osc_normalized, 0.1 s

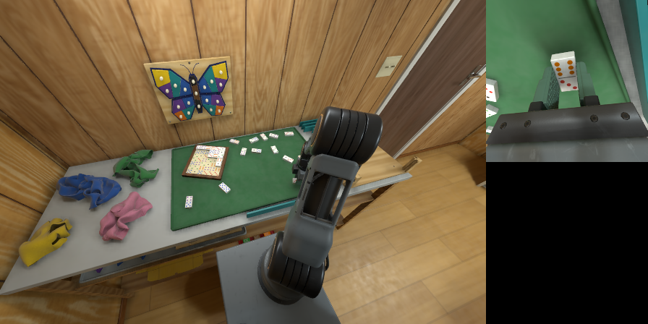R 377 -244 53, 0 -1 -100, -92 39 0, 27. Base. Camera 15 144 689, 64 -19 -75, -28 -96 0

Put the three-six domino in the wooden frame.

[0.053, 0.101, 0.065, 0.000, -0.001, 0.097, 0.64, 0.000, 0.000, 0.000]
